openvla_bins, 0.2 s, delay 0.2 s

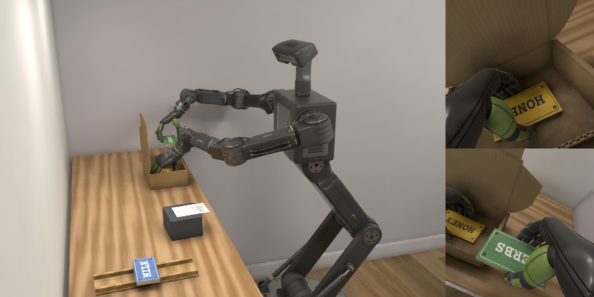R -245 -44 2366, 7 100 4, -96 8 -26, 61, tips 16 9 125, 21 84 126, 4 84 125, -13 84 122, -27 84 109. L -256 108 2226, -9 80 59, 97 -6 24, 66, tips 15 -5 125, 21 -86 125, 4 -86 125, -12 -86 121, -27 -84 109. Base. Camera 840, -2 -95 -32

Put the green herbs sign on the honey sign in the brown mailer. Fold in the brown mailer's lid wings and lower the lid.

128 128 128 128 128 128 122 128 128 128 128 128 128 128 128 128 128 128 128 128 128 128 130 109 122 128 128 128 216 128 127 128 128 128 128 128 128 128 128 128 128 128 128 128 128 128 128
